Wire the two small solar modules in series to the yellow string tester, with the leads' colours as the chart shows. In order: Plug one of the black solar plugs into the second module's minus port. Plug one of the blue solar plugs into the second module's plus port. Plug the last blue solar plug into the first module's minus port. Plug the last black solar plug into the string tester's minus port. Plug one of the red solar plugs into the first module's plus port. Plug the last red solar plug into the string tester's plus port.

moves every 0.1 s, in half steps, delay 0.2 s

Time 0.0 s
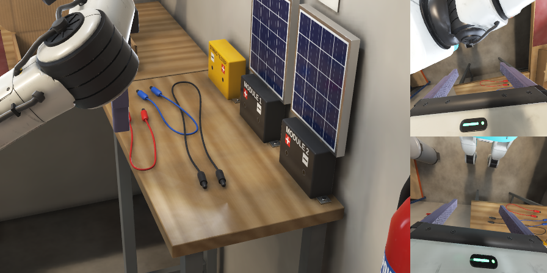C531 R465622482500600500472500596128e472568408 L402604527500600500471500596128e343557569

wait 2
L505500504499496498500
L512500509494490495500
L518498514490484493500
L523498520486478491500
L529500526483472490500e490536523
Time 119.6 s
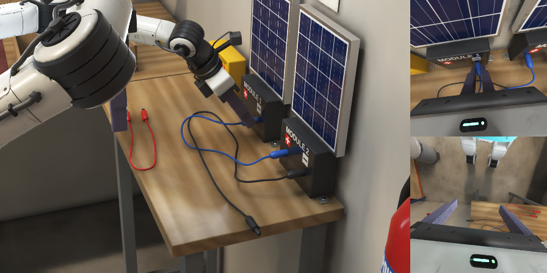C531 R465622482500600500472500596128e472568408 L529679575552583519535500406016e421616576

L526500511
hold
hold
hold
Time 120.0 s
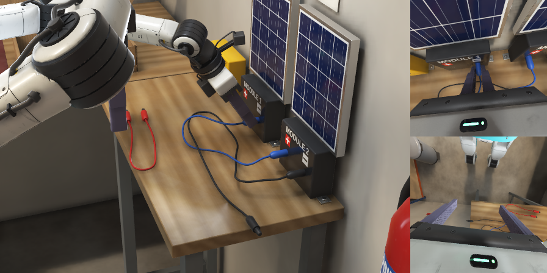C531 R465622482500600500472500596128e472568408 L529680575551584519535500406016e421616575

L514500505e498492504
L503500500e488492511
L499500498
L496498498
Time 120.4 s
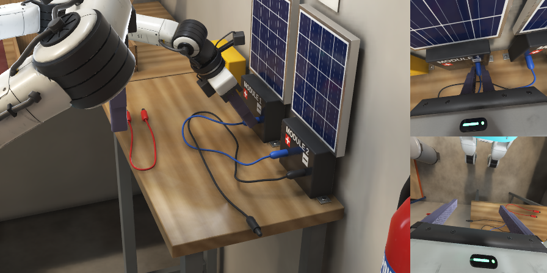C531 R465622482500600500472500596128e472568408 L529680575552583519535500406016e420615576

hold
hold
hold
L496498498500500500514
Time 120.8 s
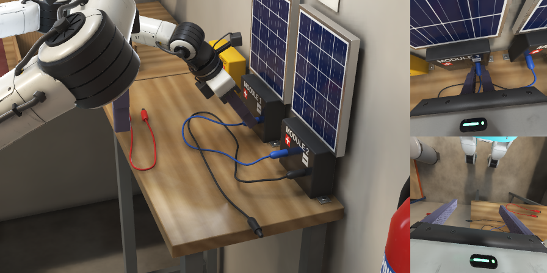C531 R466623482500600500472500596128e472568408 L529680575554582520535500406016e419615577

L499498498
hold
hold
hold
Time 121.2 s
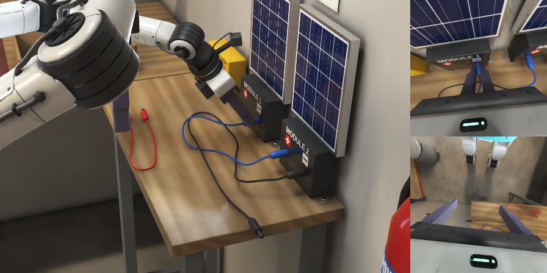C531 R466623482500600500472500596128e472568408 L529680575553582520535500406016e420615577

hold
hold
hold
hold
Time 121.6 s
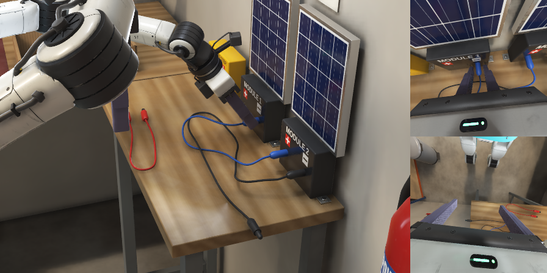C531 R465623482500600500472500596128e472568408 L528680575554582520535500406030e419615577

L492480493
L486460481501502502500
L483456450504516509500
L483468420508530517500
L486484405508542521500
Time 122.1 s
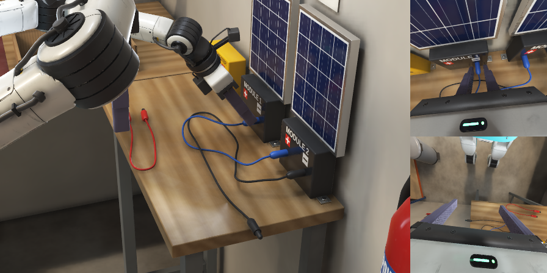C531 R465622482500600500472500596128e472568408 L526674572553582520533501406030e419612578

L489498406510550523500
L491506412510554523500
L492506416507554522500
L493506418506554521500
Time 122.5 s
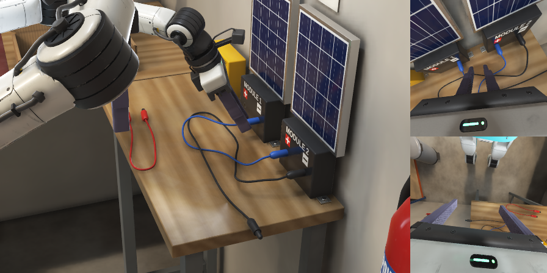C531 R465623482500600500472500596128e472568408 L524671555546588511505509401030e423609574

L493506420503556518500
L491506422502558516500
L491506422501558514500
L492506416498558511500
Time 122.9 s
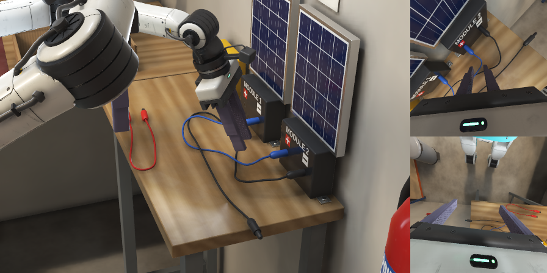C531 R465623482500600500472500596128e472568408 L522673535532595497458511410030e432608565

L491508414496558511500
L491520412494556509500
L493532415495554506500
L493546438495540504500
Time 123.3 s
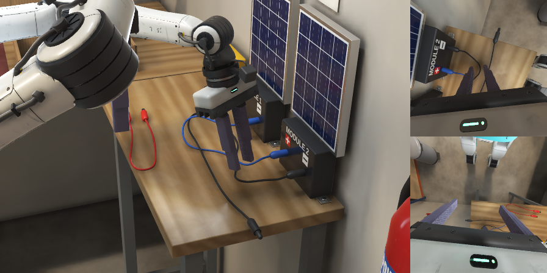C531 R465622482500600500472500596128e472568408 L520674519520597486427505432030e437610557

L495550464496524501500
L498546484497512500500
L501538494
L500528497
